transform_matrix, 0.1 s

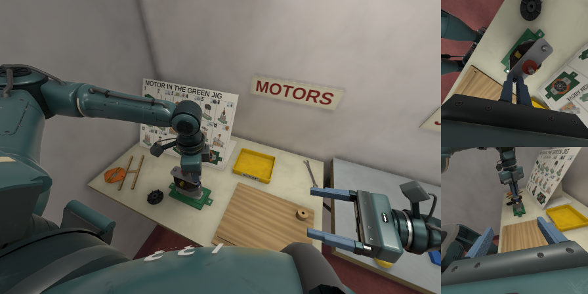R 340 -85 199, 1 95 -31, 100 -1 0, 92. L 356 227 132, -1 0 -100, 89 45 -1, 9. Base. Head 24 44. Camera 104 33 551, 66 29 -69, 41 -91 0
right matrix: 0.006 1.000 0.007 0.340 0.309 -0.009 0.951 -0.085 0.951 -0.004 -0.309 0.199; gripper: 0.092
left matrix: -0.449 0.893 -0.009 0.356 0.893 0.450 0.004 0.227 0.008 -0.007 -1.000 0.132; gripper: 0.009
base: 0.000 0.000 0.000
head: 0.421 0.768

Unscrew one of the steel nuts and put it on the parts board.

right matrix: 0.005 1.000 0.007 0.340 0.309 -0.008 0.951 -0.085 0.951 -0.003 -0.309 0.199
left matrix: -0.806 0.591 -0.013 0.356 0.591 0.806 0.002 0.227 0.012 -0.006 -1.000 0.132; gripper: 0.000
head: 0.420 0.766
